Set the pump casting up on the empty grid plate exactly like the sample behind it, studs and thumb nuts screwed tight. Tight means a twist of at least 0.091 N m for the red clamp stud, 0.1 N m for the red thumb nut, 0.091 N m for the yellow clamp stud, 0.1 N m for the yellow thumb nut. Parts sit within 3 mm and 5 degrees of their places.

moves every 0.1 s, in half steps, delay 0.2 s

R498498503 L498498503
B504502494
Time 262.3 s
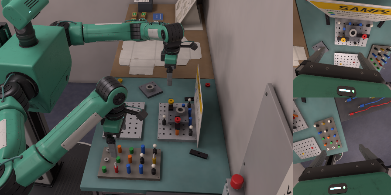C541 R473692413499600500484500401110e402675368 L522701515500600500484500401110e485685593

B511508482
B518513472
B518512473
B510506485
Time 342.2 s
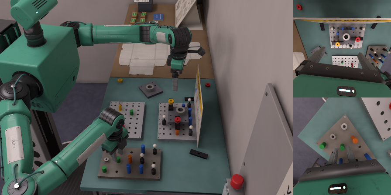C541 R464747440500600500555500583029e403698370 L528701506500600501476500403110e498685586

R499512502
R498524503
R498526503
R499520502
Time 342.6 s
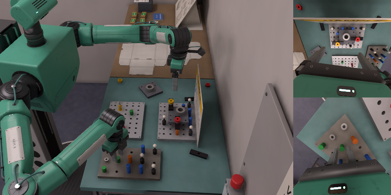C541 R464750440500600500555500583029e403699371 L528701506500600501476500403110e498685586

R497510501
hold
R498498503
R498498503500500500471
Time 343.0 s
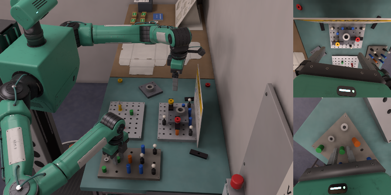C541 R464753440500600500555500583029e403700371 L528701506500600501476500403110e498685586

hold
R499498502
hold
hold
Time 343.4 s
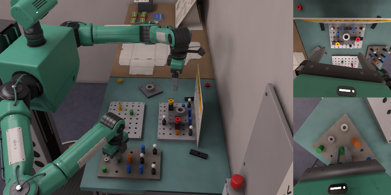C541 R464753440499600500555500583016e403700371 L528701506500600501476500403110e498685586

hold
R499482502
R500462504500498500500
R499438518500482500500
R495424539500462500500
R494436576500444500500e569478528
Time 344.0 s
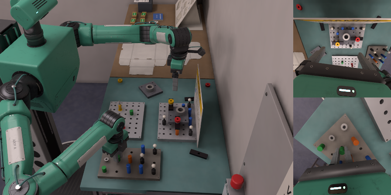C541 R464748441499600500553500585016e404698371 L528701506500600501476501403110e498685586

R492458610499432502500e599486546
R491480626499428502500
R491494630500428500500
R490498632503430499500
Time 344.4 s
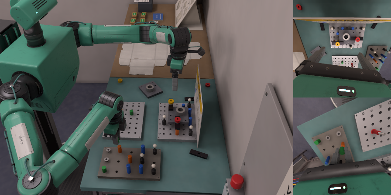C541 R463736459499600500510501599016e424695381 L528701506500600501476501403110e498686586

R491498630503430499500
R491502630501428498500
R491510626501430498500
R493532608500434500500
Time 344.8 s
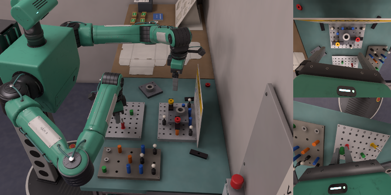C541 R461736488499600500456500590016e447696402 L528701506500600501476500403110e498685586

R494552583502442501500
R495552546503462499500
R497542517503480499500
R497522501501492498500
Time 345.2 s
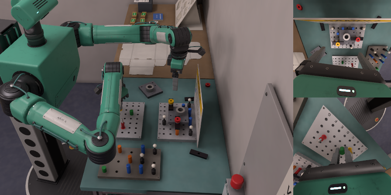C541 R460744510499600500420499560016e456702419 L528701507500600500476500403110e498685586

R498506499
hold
hold
hold
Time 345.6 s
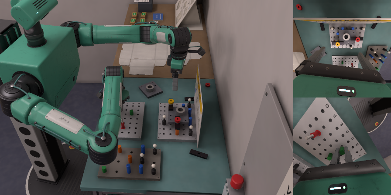C541 R460748511500600500417500555016e456703419 L528701506500600501476500403110e498685586

hold
R497498498
R498498496
hold
hold
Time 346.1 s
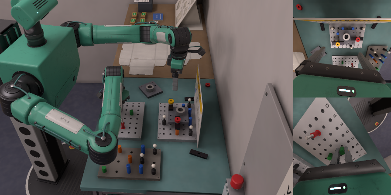C541 R460748511500600500417500555016e456703418 L528701506500600500476500403110e498686586

hold
R497506501
R497512501
R497518501
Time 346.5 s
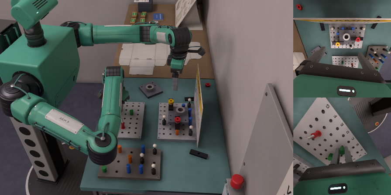C541 R460749510500600500417500555016e456704418 L528701506500600500476500403110e498685586

R497520501
R500512500
hold
R497502501
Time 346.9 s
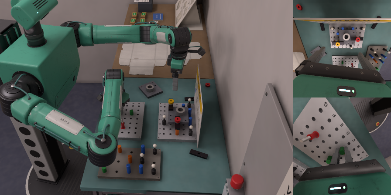C541 R460752510500600500417500555016e455706418 L528701506500600500476500403110e498685586

hold
R498498499
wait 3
R497498501500500500510
R497498501500500500509
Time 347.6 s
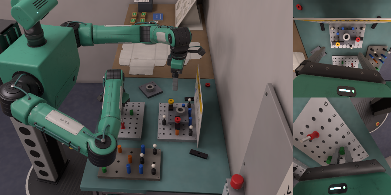C541 R460752510500600500417500555016e455706418 L528701506500600500476500403110e498686586

hold
hold
hold
R497486501
R498470499
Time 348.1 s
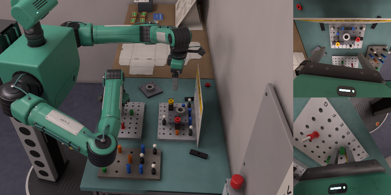C541 R460752510500600500417500555025e455706418 L528701506500600500476500403110e498685586

R496448484
R493430461
R490440428
R485464397499500502504
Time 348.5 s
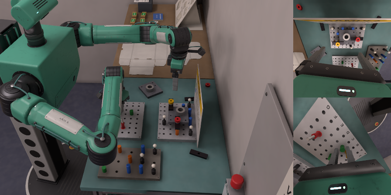C541 R459744508500600500417500555025e455700414 L528701506500600500476500403110e498685586

R483484382
R485494378
R485498378498500499500
R484500380
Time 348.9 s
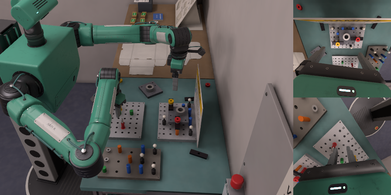C541 R457737485499600501417499555029e438697392 L528701506500600500476500403110e498686586

R485500383
R486498381
R486500381e373484439
R485504383e375482452
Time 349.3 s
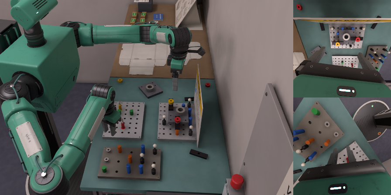C541 R454737458500600500417500555029e411695373 L528701506500600501476500403110e498686586

R487518398
R490536417
R494542447
R496536479
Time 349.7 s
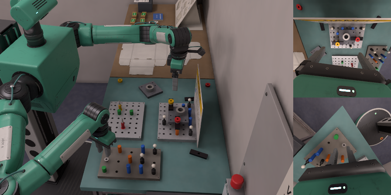C541 R451740433500600500417500555029e386693365 L528701506500600501476500403110e498686586

R499520497500500500500
R499506502
hold
hold
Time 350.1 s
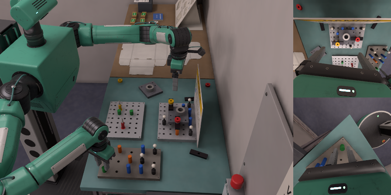C541 R451747428499600500417499555029e383694365 L528701506500600501476500403110e498686586

hold
hold
R500496504
R499496506
hold
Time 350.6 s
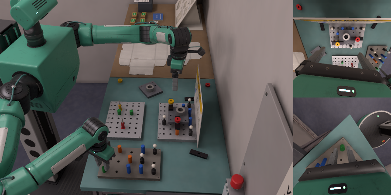C541 R451747428499600500417499555029e383694365 L528701506500600501476500403110e498686586

hold
R501512503
R501524503
R499526502
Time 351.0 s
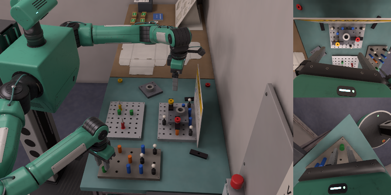C541 R451747428500600500417500555029e383695365 L528701506500600501476500403110e498686586

R499520502498500499500
R498510503
hold
hold
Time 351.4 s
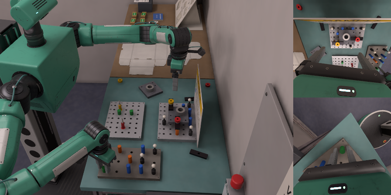C541 R451753428500600500417500555029e383696365 L528701506500600501476501403110e498686586

R499498502500500500471
hold
hold
hold
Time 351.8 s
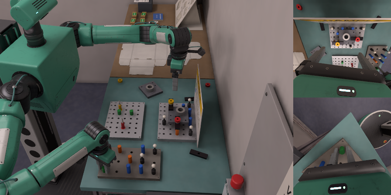C541 R451753428500600500417500555017e383696365 L528701506500600501476500403110e498686586

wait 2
R497480501
R498460503
R499434506
R502412513
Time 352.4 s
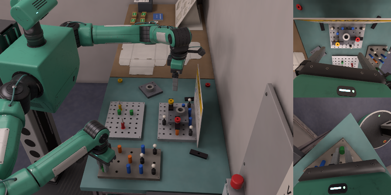C541 R451749428500600500417500555016e383695365 L528701506500600501476501403110e498686586

R507406542e556474508
R514414574
R523444601
R526476619
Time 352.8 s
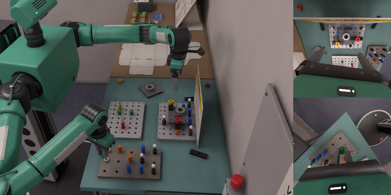C541 R453730437500600500417500555016e395690367 L528701506500600501476501403110e498685586

R526492626
R526498626e630498572
R528500627e622482581
R528502627e611468586
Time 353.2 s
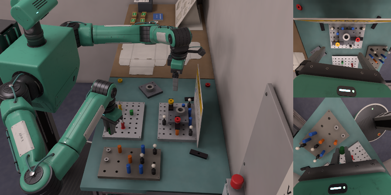C541 R459727464499600499417500555016e424690381 L528702506500600501476501403110e498686586

R527520622e596486589 Le499492502
R523544608e579518586
R517570576e549542558
R508588540e521554531
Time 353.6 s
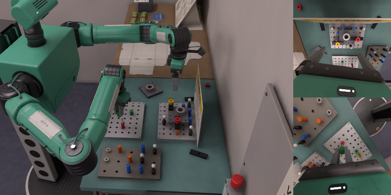C541 R465732490499600499417500555016e446687401 L528701506500600501476500403110e498685586

R503574514
R499548502
R498522499
hold
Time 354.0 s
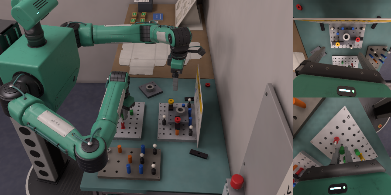C541 R466747496500600500417500555016e449696405 L528701506500600501476500403110e498685586

hold
hold
R497500501
hold
R498500499
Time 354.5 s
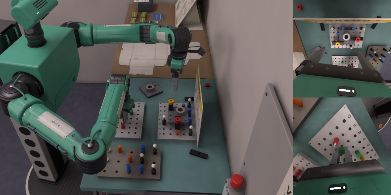C541 R466748496500600500417500555016e449697405 L528701506500600501476500403110e498685586

R497500498
hold
hold
hold
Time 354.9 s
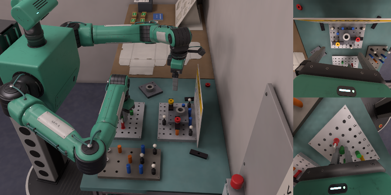C541 R466749495500600500417500555016e449697405 L528701506500600501476500403110e498685586

R500504500
R500510500
R497516501
R497520501
R497514501
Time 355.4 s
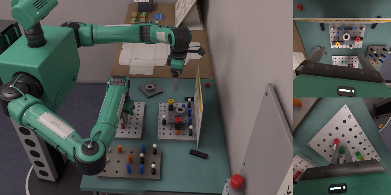C541 R466751495500600500417500555016e448698405 L528701506500600501476500403110e498685586

Re497498498
hold
hold
R497498501
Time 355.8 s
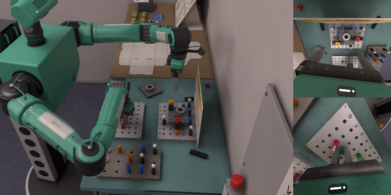C541 R466753495500600500417500555016e448698404 L528701506500600500476500403110e498684586

hold
hold
hold
R497498501500500500510
R497498501500500500509
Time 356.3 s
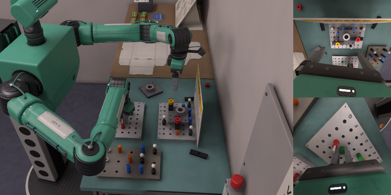C541 R466753495500600500417500555016e448698405 L528701506500600501476500403110e498684586

hold
hold
hold
R500488500
R500472500
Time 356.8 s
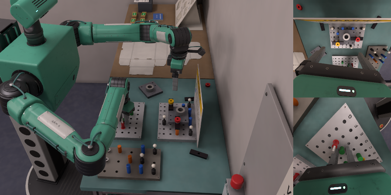C541 R466752495500600500417500555025e448698404 L528701506500600501476500403110e498684586

R498446496
R496422488
R495416462
R495426431
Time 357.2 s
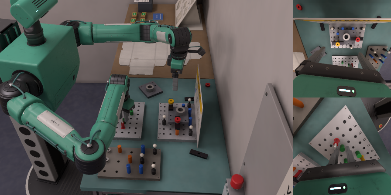C541 R466744494500600500417500555025e448692403 L528701506500600501476500403110e498684586

R494450405
R494478391
R493500388
R494514391
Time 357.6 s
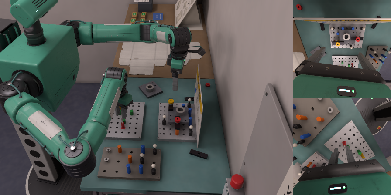C541 R466730477500600500417500555025e434687388 L528701506500600500476500403110e498684586

R495536413e418512446
R495554439
R499552467
R500538488
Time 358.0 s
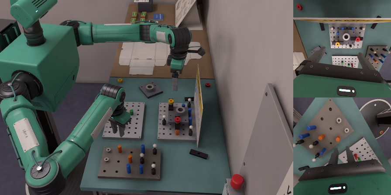C541 R465736456500600500417500555025e416690376 L528701506500600501476501403110e498684586

R498520499
hold
hold
hold
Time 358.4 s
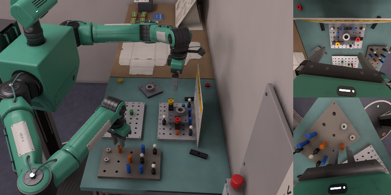C541 R465744452500600500417500555025e414692375 L528701506500600501476500403110e498684586

hold
hold
R501498503
R501496503
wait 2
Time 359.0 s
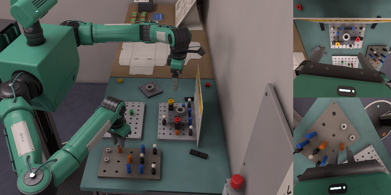C541 R465744452500600500417500555025e414692375 L528701506500600501476500403110e498684586

R499512502
R499526502
R499528502
R498522503
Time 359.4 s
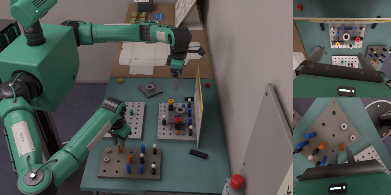C541 R465746452500600500417500555025e414694375 L528701506500600501476500403110e498684586

R498512503
hold
hold
R497498501500500500475
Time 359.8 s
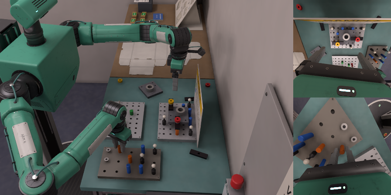C541 R465750453500600500417500555025e414695375 L528701506500600501476500403110e498684586

hold
hold
hold
hold
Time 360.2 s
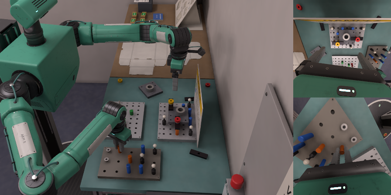C541 R465750452500600500417500555014e414695375 L528701506500600501476500403110e498684586

hold
R499484502
R499466502
R498442503
R498422511
R497408531e532458513
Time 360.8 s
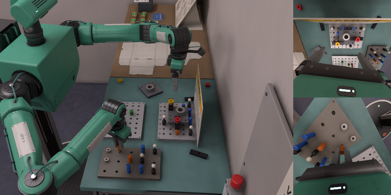C541 R465743453500600500417500555014e414692375 L528701506500600501476500403110e498684586

R495408555e553454528
R495434586e579466548
R493468611e593482563
R493488620e598494578
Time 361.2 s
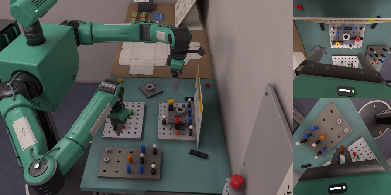C541 R464725464500600500417500555014e426683381 L528701506500600501476501403110e498684587

R493494620e592490587
R490498620
R490500620
R492500621
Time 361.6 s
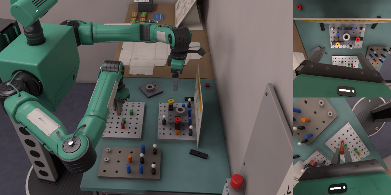C541 R463723491500600499417500555014e447681401 L528701506500600501476500403110e498684586

R494506618
R492528610
R492552594503500499500
R495572562
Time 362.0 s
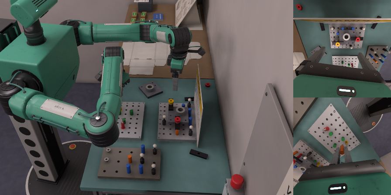C541 R461726517500600499417500555014e461681425 L528701506500600500476500403110e498684587

R497582531
R499566509
R498542499
R498520496
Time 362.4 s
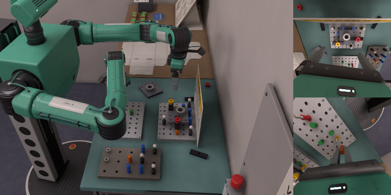C541 R461742526500600500417500555014e464690434 L528701506500600500476500403110e498684587

R498504499
hold
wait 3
R497498498
R498500496
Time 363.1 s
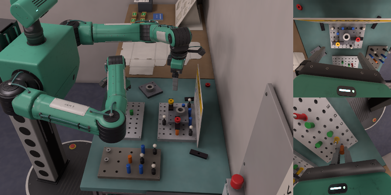C541 R461745526500600501417500555014e464691433 L528701506500600500476500403110e498684587

hold
hold
hold
R497504501
R498510499
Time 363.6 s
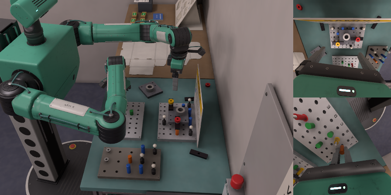C541 R461745526500600501417500555014e463692433 L528701506500600500476500403110e498684587

R498516499
R497520498
R497514501
hold
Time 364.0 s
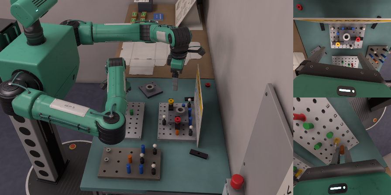C541 R461749525500600500417499555014e463694433 L528701506500600500476500403110e498684587

R498500499
hold
R498500499500500500510
R497500501500500500509
hold
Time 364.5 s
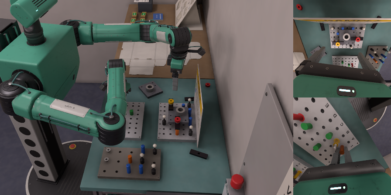C541 R461749525500600501417500555019e463694433 L528701506500600500476500403110e498684587

hold
R498494499
R498478499
R499458495
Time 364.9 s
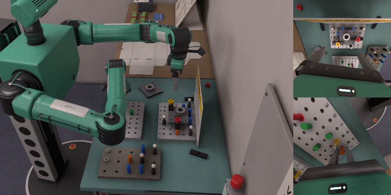C541 R461749525500600501417500555023e463694433 L528701506500600500476500403110e498684587

R502436478
R506422452
R510438417
R516466388500500500504
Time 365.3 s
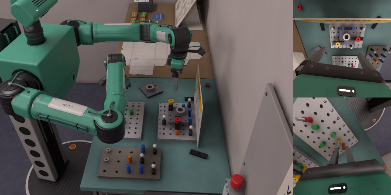C541 R462736520500600501417500555023e462686427 L528701507500600500476500403110e498684587

R520488374
R521496373
R520498374
R520498374497500501500
